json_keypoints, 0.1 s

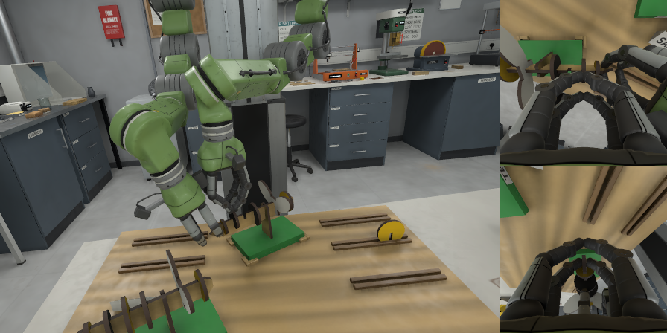R 512 -139 90, -13 31 -94, -94 -35 1, 0, tips 19 -6 146, 18 7 146, -18 10 148, -18 -8 148. L 475 -93 138, -3 2 -100, 39 -92 -3, 0, tips 19 5 146, 18 -7 146, -18 -5 146, -18 6 146. Base. Camera 1011 -63 442, -92 4 -39, 7 99 -8
{"right": {"points": [526.9, -176.5, 202.8, 521.1, -135.9, 89.6, 502.4, -142.8, 89.8], "thumb": [18.8, -5.9, 146.1], "index": [18.4, 7.3, 146.1], "middle": [-18.4, 9.9, 147.5], "ring": [-18.4, -8.1, 147.8]}, "left": {"points": [478.4, -95.0, 257.7, 478.7, -101.8, 137.4, 470.9, -83.4, 138.1], "thumb": [18.7, 4.7, 146.3], "index": [18.4, -6.8, 146.3], "middle": [-18.4, -5.2, 146.3], "ring": [-18.4, 6.0, 146.4]}, "base": [0.0, 0.0, 0.000]}

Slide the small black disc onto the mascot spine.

{"right": {"points": [527.4, -176.1, 204.0, 521.7, -135.4, 90.8, 502.9, -142.4, 91.1], "thumb": [18.8, -3.5, 145.3], "index": [18.4, 3.6, 144.4], "middle": [-18.4, 2.6, 144.9], "ring": [-18.4, 0.1, 144.8]}, "left": {"points": [478.2, -95.5, 248.2, 477.9, -101.3, 127.9, 470.0, -82.7, 128.7], "thumb": [18.7, -0.8, 143.5], "index": [18.4, 2.0, 142.5], "middle": [-18.4, 3.6, 142.5], "ring": [-18.4, -2.5, 142.6]}, "base": [0.0, 0.1, 0.000]}
